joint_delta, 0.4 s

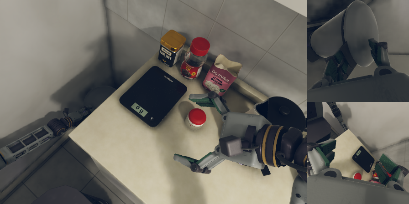R joints 111 39 -62 75 -44 97 -61, 518 -107 1196, -9 76 -65, 87 38 32, 112. L joints -9 36 -9 83 -143 12 89, 592 447 375, 84 -5 -54, 54 -4 84, 68. Torso joints 76. Camera 321 -118 1607, 42 22 -88, 61 -78 10

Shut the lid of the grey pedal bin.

L478503505511505491495500
